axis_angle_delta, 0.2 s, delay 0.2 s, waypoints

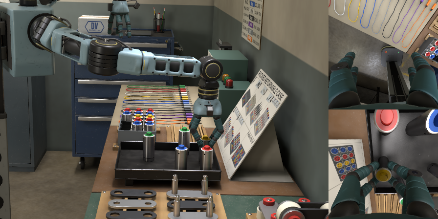R 441 -597 105, 0 0 -100, -90 43 0, 16, tips 19 -15 131, 19 17 132, -19 17 131, -19 -16 132. L 464 173 337, 0 0 -100, 0 -100 0, 112, tips 19 66 131, 19 -66 131, -19 -66 131, -19 66 131. Base. Camera -364 -1911 603, 44 86 -26, 90 -44 3

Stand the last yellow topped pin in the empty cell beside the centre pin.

right position: 0.1 0.0 0.1; rotation: -0.05 0.28 -0.96 0.2; gripper: 0.0; thumb: -0.1 1.5 -0.6; index: 0.0 -2.0 -0.9; middle: 0.0 -2.2 -0.9; ring: 0.0 2.0 -0.9
left position: 0.0 0.0 0.0; rotation: -0.66 -0.75 0.03 0.1
base: 0.0 0.0 0.0
